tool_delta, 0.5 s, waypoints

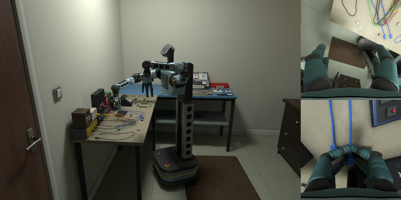R -368 786 2113, -1 100 1, -44 1 -90, 0, tips 19 -8 129, 19 6 128, -19 14 130, -19 -14 131. L -30 468 1585, 0 100 0, -30 0 96, 112, tips 19 66 131, 19 -66 131, -19 -66 131, -19 66 131. Base. Camera 1600, 0 31 95, 100 1 0

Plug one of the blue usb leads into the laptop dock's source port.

R510511462499497485500t500527482i500463468m500455463r500545463 L500500500
